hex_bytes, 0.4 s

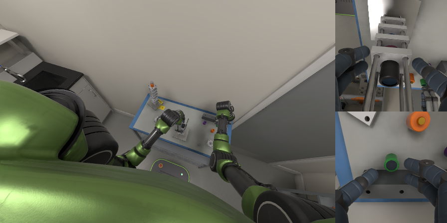R 427 835 359, 0 100 0, -97 0 26, 35, tips 0 -27 145, 12 26 146, -12 25 146. L 101 742 300, 29 95 -11, 35 0 94, 59, tips 0 38 145, 12 -37 146, -12 -39 147. Base. Camera 910, 0 87 49, 100 0 0

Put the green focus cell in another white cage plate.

7FF7F395B81B7FB81BB7A800800800800800800800800800A0E7ED66E7DA7FE7848A280080080080080080080080D7FC800800800
